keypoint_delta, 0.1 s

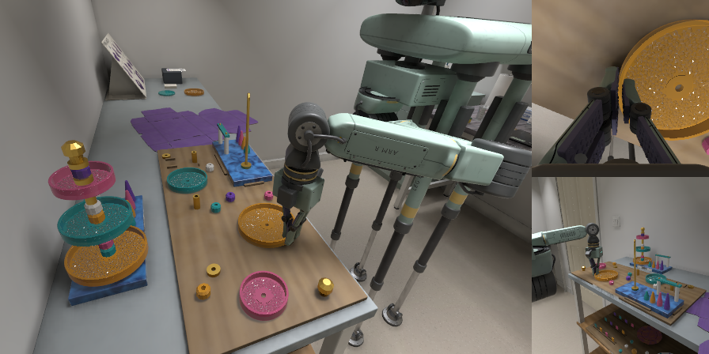R 82 411 434, 0 100 0, -79 0 62, 2. Base. Camera 450, 4 53 85, 100 -7 0

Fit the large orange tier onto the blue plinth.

R500496500496500503504500497 B500500500
